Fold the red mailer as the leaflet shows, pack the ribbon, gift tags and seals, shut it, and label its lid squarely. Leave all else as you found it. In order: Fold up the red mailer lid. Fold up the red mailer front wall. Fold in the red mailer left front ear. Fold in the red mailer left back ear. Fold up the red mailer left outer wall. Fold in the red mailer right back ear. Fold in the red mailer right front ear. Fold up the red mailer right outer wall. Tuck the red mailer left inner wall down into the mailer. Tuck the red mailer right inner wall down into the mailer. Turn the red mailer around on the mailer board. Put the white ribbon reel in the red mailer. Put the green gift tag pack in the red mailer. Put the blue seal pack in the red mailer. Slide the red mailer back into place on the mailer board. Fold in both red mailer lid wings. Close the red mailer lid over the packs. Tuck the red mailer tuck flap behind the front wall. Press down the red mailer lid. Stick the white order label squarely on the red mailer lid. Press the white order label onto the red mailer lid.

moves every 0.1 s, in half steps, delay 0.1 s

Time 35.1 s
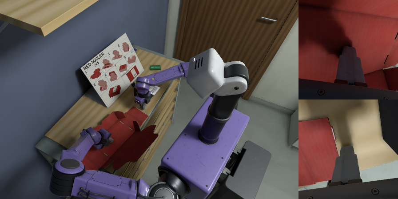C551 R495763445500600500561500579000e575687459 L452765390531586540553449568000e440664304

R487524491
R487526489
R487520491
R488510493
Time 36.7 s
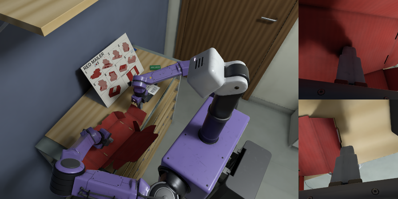C551 R490754439498600498561503579000e571685459 L452765390530586540553450568000e440664304

R455492448478500516500
R455508448478500516500
R461520457483500513500
R483538482
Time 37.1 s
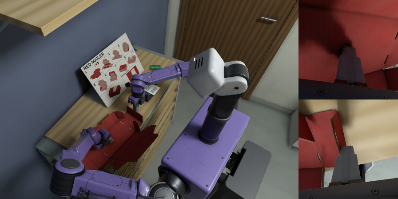C551 R483753430489598486560518578000e570689458 L452765390530586540553449568000e440664304

R503552510495500504500
R515562525
R514562527
R507550517
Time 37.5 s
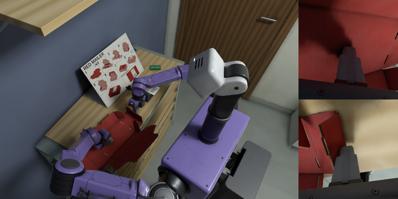C551 R485762432487598484560521577000e572692457 L452765390530586540553449568000e440664304

R498534507
R493516496
R487508489
R483506484e488512495
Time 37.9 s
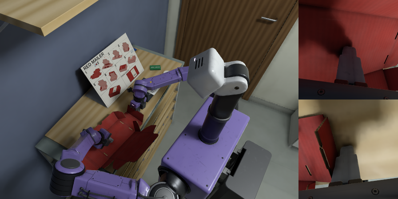C551 R485766433487598484560520577000e572694457 L452765390530586540553449568000e440664304

R480506481
R483506484
hold
hold
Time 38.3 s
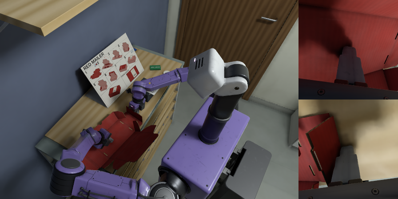C551 R484766431488598485560520577000e570695456 L452765390530587540553450568000e440664304

R490506494
R493504496
R493500496497500503500
R490494494495500504500
R487484491491500506500
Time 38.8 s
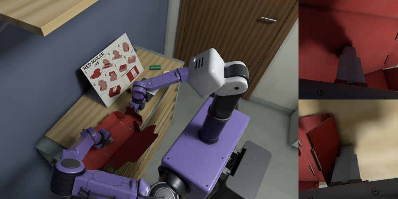C551 R484766431487598485560520577000e570695457 L452765390530586540553450568000e440664304

R486472487489500507500
R480462481489500507500
R474458474489500507500
R467458463
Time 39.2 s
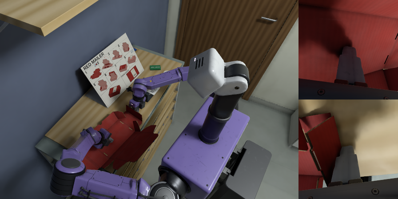C551 R483761430484597480559526576000e572693457 L452765390530587540553450568000e440664304

R461462455
R455472448500500500500
R458480451505500496500
R459486455509500494500
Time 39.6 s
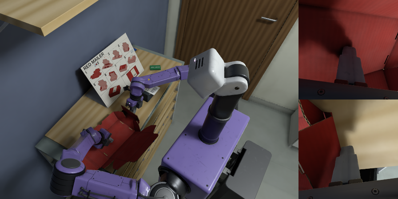C551 R477754423483596478559528576000e566692456 L452765390530586540553450568000e440664304

R461494457512500491500
R465498462513500488500
R477502475512500491500
R503504512503500497500
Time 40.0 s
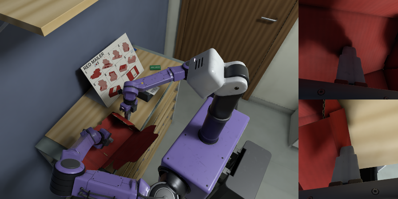C551 R472753416488598485560519578000e555690453 L452765390530586540553449568000e440664304

R532502549495500504500
R551496573
R552482575495500504500
R532442549497500503500e555478520
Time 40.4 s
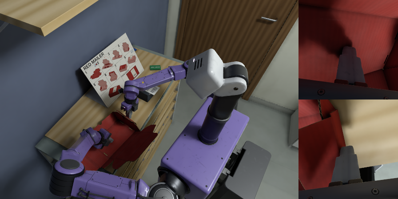C551 R478752423487598484560520577000e565689457 L452765390531586540553449568000e440664304

R507406519495500504500
R478394479493500504500
R455414448493500504500
R432460419493500504500
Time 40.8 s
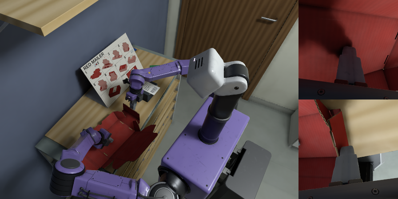C551 R480739426485597482560524577000e569685458 L452765390530586540553449568000e440664304

R420504406492500502500
R420548406494500502500
R429578414497500503500
R444606432
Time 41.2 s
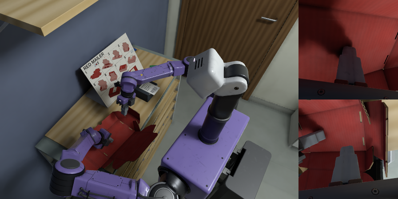C551 R468736411483596478559528576000e555685454 L452765390531586540553449568000e440664304

R457622449499500502500e459568457 L498518501
R474622472 L498504501
R484610488 L493484496
R493582498 L477450475503500497500
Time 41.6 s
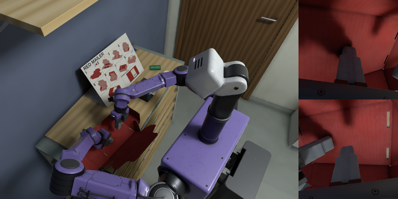C551 R460754401482596477559529576000e547695447 L452765390531586540553449568000e440664304

R498556501 L459420447509500494500e496468410
R501536498 L450410414512500491500e500470378
R503530495 L450424391510502491500
R503530495 L454454376
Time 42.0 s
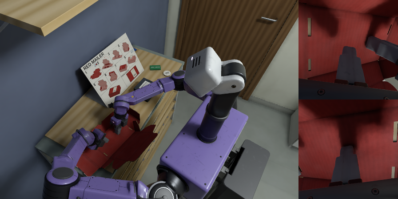C551 R459765401481596477558529576000e546700444 L445753380533583544551445566000e440658286

L460480368
L479506361
L498522357
L517532358
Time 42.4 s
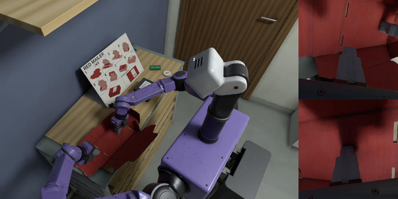C551 R459765401481595477558530576000e547701444 L440749358535582546550443565000e445660263

L531540371
L551548430
L568558492
L574558534
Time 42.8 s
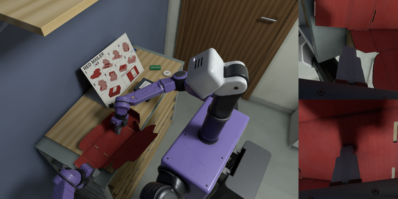C551 R459765401481596478558529576000e547701444 L444754339535582546550442565000e452665248

L562552545
L524536543500500500500
L490520540
L474510528
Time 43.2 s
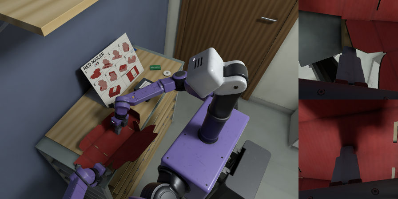C551 R459765401481595477558530576000e546701444 L456763345535582545551443565000e447665257

L479504516
R503528495
hold
hold
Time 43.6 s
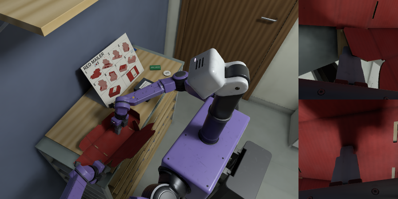C551 R459765401480595478558530576000e546701444 L453763348535582546551443564000e445665260

hold
L482498511
L472488520
L456484529
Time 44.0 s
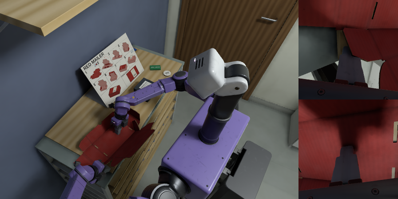C551 R459765401480595478558530576000e547701444 L452762349535582546551442564000e445665260

L448490531
L446496538
L452498544
L468498556
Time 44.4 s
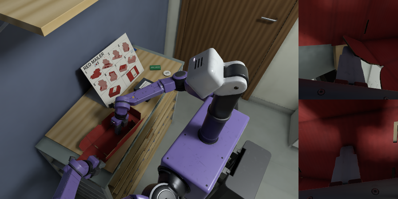C551 R459765401480595478558530576000e547701444 L445760354535582545551443564000e443665266

L482494563e484492556
L502488562e488486553
L519482553
L531482543
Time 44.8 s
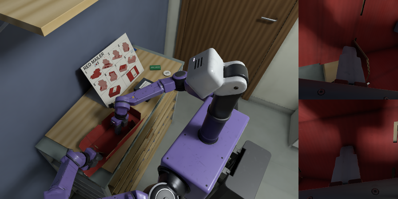C551 R459765401481595477558530576000e547700444 L443759364535582545551443565000e440663275

L534488532
L534496526
L531500521
L520500513
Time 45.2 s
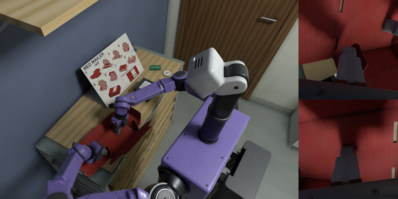C551 R459765401481595478558530576000e547700444 L449757370535582545551443565000e440661279

L504494501
L476474482
L453454463
L436440447
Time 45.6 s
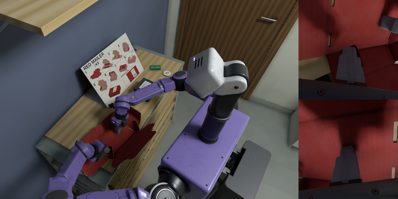C551 R459765401481595477558530576000e547700444 L449754369535582545551443565000e441660276

L433442446498496499500
L439458475485476492500
L447478517471454485500
L452494546462438481500e493452587
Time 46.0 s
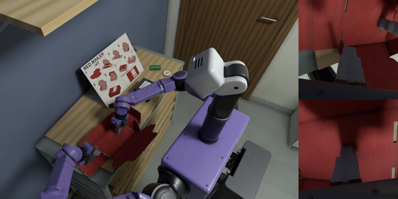C551 R459765401481596478558529576000e547700444 L439744362533583545545444570000e443656271

L454500558457432481500
L453500554457430481500
L449502547457428481500
L445508540457428481500
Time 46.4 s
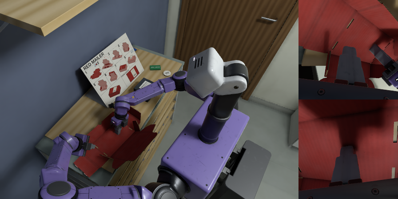C551 R459765401481595477558530576000e547700444 L432744371527590535506462592000e443649289

L440512537457428481500
L436516532457430481500
L435518528457430481500
L435520526457430481500
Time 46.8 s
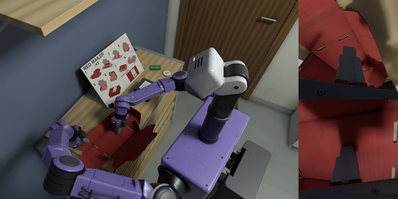C551 R459765401481595477558530576000e547700444 L422745377526594522463488592000e444650306

L436524524460430482500
L444536522462436483500
L453554517469446486500
L473580507479466491500
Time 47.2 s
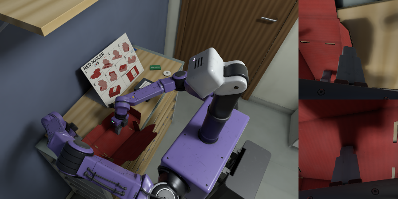C551 R459765401481595477558530576000e547700444 L412750381530595510430515569000e446663321

L491592498
L509576487
L521542484
L524510481
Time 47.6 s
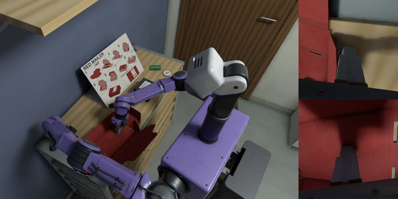C551 R459765401481595477558530576000e547700444 L411762381532595507423521560000e447673325

L529500478500500500500
L531500471
L534500466
L541504466
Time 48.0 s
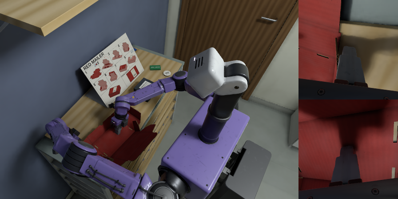C551 R459765401480595477558530576000e547701444 L416761377531595508422520560000e445663318

L546506471
L551506482
L553498496
L551488513
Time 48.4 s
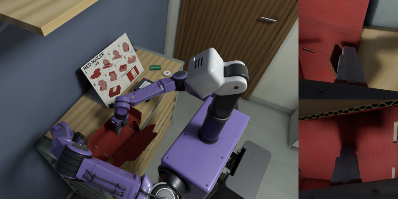C551 R459765401481595477558530576000e547700444 L424761373531595508422520560000e444657314

L547486527
L537486538
L528490540
L518494543
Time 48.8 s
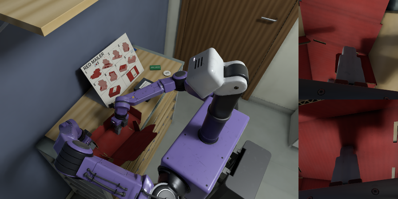C551 R459765401481595478558530576000e547700444 L432759376531595507423520560000e446654315

L509496541
L504496530
L495492514
L485472490
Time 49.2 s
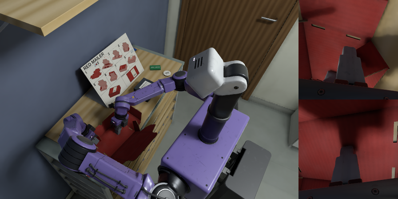C551 R459765401481595477558530576000e547700444 L435757383531595507423521560000e447654319

L471450469
L461440457
L458444451500504500500
L457464449504530505500
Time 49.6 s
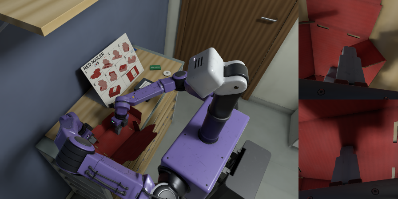C551 R459765401481595477558530576000e547700444 L430749378531595508423520560000e447648313

L460482445507558511500
L463498442508578514500
L467504439509586516500
L469508438509588516500
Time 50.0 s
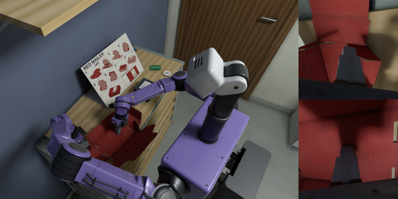C551 R459765401481595477558530576000e547700444 L424745368526596502445513583000e446646306

L469512438509588516500
L473518439509586516500
L475524440511586516500e499488459
L478528442511586516500
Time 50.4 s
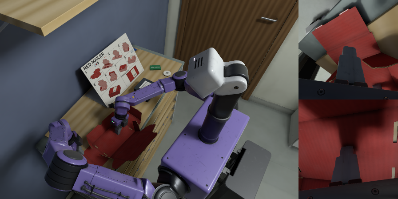C551 R459765401481595477558530576000e547700444 L420747357516599497493504600000e445644299

L478534442511588518500
L482538449509588518500
L483546455509582516500
L486560464507560511500
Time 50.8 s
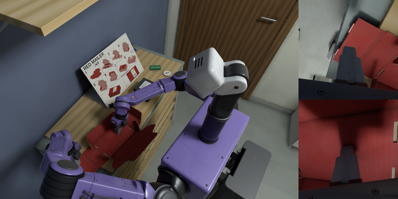C551 R459765401481595477558530576000e547700444 L417752348504600498544500590000e445644291

L488572470504532505500
L493558481501512502500
L495534491
hold
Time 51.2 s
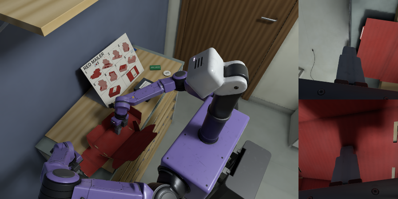C551 R459765401481595478558530576000e547700444 L415762343500600500561500579000e443649290

hold
hold
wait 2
L495502504
L495504504
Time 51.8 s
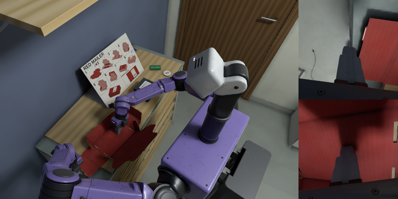C551 R459765401481595477558530576000e547700444 L415763343500600500562500579000e443649290

L495504504
hold
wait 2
L500516506
L503528512
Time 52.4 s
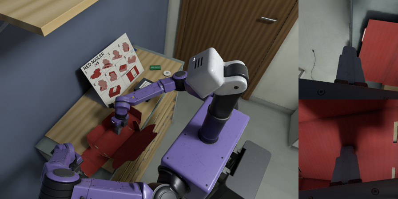C551 R459765401481595477558530576000e547700444 L415763343500600500562500579000e442649291

L506530515
L506522513
L505512511
L503504510
